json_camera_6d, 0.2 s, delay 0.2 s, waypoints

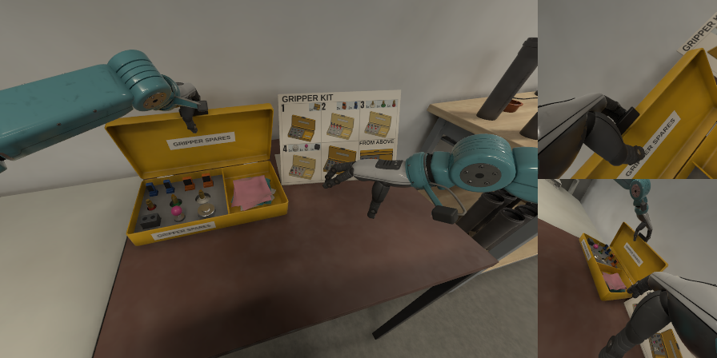R 184 43 473, -21 62 76, -77 -59 27, 96, tips 15 -12 123, 21 105 125, 4 106 125. L -197 -158 549, -1 46 89, 5 89 -46, 47, tips 15 -17 125, 22 -81 126, 4 -77 125. Base. Head -14 41. Camera 497, 0 -75 -66
{"right": {"position": [0.184, 0.043, 0.473], "rotation": [-0.609, 0.525, -0.594, -0.765, -0.585, 0.268], "gripper": 0.096, "thumb": [0.015, -0.012, 0.123], "index": [0.021, 0.105, 0.125], "middle": [0.004, 0.106, 0.125]}, "left": {"position": [-0.197, -0.158, 0.549], "rotation": [0.999, -0.035, 0.035, 0.047, 0.888, -0.457], "gripper": 0.047, "thumb": [0.015, -0.017, 0.125], "index": [0.022, -0.081, 0.126], "middle": [0.004, -0.077, 0.125]}, "base": [0.000, 0.000, 0.000], "head": [-0.250, 0.720]}

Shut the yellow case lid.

{"right": {"position": [0.184, 0.043, 0.473], "rotation": [-0.609, 0.525, -0.594, -0.765, -0.585, 0.268], "gripper": 0.096, "thumb": [0.016, -0.013, 0.123], "index": [0.021, 0.106, 0.125], "middle": [0.004, 0.107, 0.125]}, "left": {"position": [-0.192, -0.147, 0.535], "rotation": [0.999, -0.036, 0.031, 0.046, 0.900, -0.434], "gripper": 0.046, "thumb": [0.015, -0.017, 0.125], "index": [0.022, -0.078, 0.126], "middle": [0.004, -0.077, 0.125]}, "base": [0.000, 0.000, 0.000], "head": [-0.252, 0.720]}
